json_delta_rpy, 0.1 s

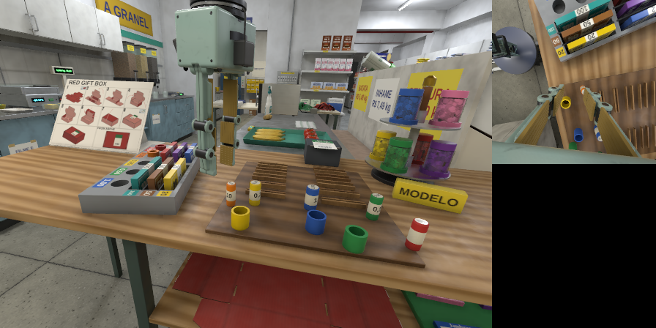R 591 -347 133, 1 1 -100, 95 -32 1, 52. Camera 189 -479 275, 92 17 -34, 20 -98 4

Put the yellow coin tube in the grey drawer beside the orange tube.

{"arm": {"position": {"x": -9.6, "y": -12.8, "z": -7.8}}}
